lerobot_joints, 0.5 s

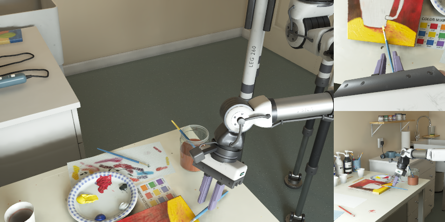R joints -34 92 96 104 105 68 -48, 790 -184 41, 33 -16 -93, -43 -90 0, 19. Torso joints 548. Camera 1333 -111 675, -78 -25 -57, -30 95 0
{"j1.pos": -34.4, "j2.pos": 92.1, "j3.pos": 96.0, "j4.pos": 103.9, "j5.pos": 105.4, "j6.pos": 68.3, "j7.pos": -47.8, "grip.pos": 17, "t1.pos": 548.2}

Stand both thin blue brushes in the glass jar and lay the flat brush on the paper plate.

{"j1.pos": -34.4, "j2.pos": 90.9, "j3.pos": 97.5, "j4.pos": 103.7, "j5.pos": 107.1, "j6.pos": 67.2, "j7.pos": -48.0, "grip.pos": 17, "t1.pos": 548.2}
